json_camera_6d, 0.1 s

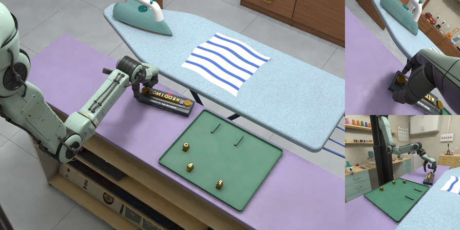R -113 -95 1851, 0 65 76, 38 -70 60, 37, tips 20 19 149, 19 98 150, 8 52 90, -13 48 80. Camera 1408, -1 -65 -76
{"arm": {"position": [-0.113, -0.095, 1.851], "rotation": [-0.924, -0.291, 0.249, 0.383, -0.704, 0.598], "gripper": 0.037, "thumb": [0.020, 0.019, 0.149], "index": [0.019, 0.098, 0.150], "middle": [0.008, 0.052, 0.090], "ring": [-0.013, 0.048, 0.080]}}

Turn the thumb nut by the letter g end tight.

{"arm": {"position": [-0.115, -0.093, 1.833], "rotation": [-0.923, -0.290, 0.251, 0.384, -0.705, 0.597], "gripper": 0.034, "thumb": [0.019, 0.019, 0.149], "index": [0.019, 0.093, 0.150], "middle": [0.008, 0.052, 0.090], "ring": [-0.013, 0.049, 0.079]}}
